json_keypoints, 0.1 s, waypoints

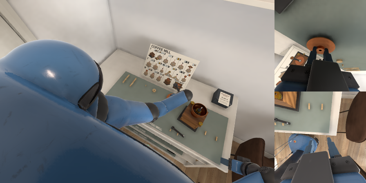R 415 -292 173, 23 11 -97, 43 -90 0, 47. L 641 157 41, 27 37 -89, -81 59 0, 26. Base. Camera 82 47 882, 40 37 -84, 67 -74 0
{"right": {"points": [387.5, -305.5, 288.5, 401.1, -261.6, 172.7, 429.6, -321.9, 172.4]}, "left": {"points": [608.7, 112.5, 147.3, 622.3, 170.5, 40.6, 659.5, 143.4, 40.5]}, "base": [0.0, 0.0, 0.000]}

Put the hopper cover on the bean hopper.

{"right": {"points": [387.2, -305.4, 288.6, 400.8, -261.5, 172.8, 429.3, -321.8, 172.5]}, "left": {"points": [609.8, 112.2, 168.4, 624.9, 168.4, 61.6, 657.7, 145.2, 61.5]}, "base": [0.0, 0.3, 0.000]}
